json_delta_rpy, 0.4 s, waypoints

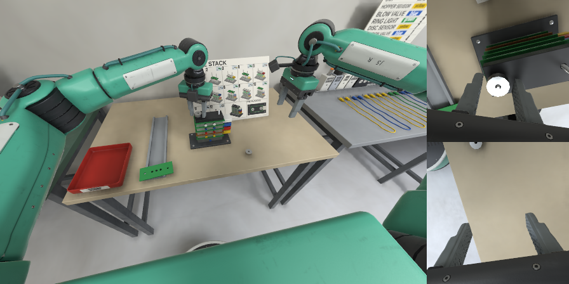R 520 -363 203, -1 0 -100, 100 0 -1, 72. L 610 -47 159, 0 1 -100, -42 -91 -1, 40. Base. Camera 133 -17 499, 67 -13 -73, -19 -98 0

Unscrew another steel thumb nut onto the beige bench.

{"right": {"position": {"x": 0.1, "y": -0.1, "z": -0.1}}, "left": {"position": {"x": 0.4, "y": 0.2, "z": 0.0}, "rotation": {"roll": -0.3, "pitch": 0.1, "yaw": -20.1}, "grip": 0.00}}
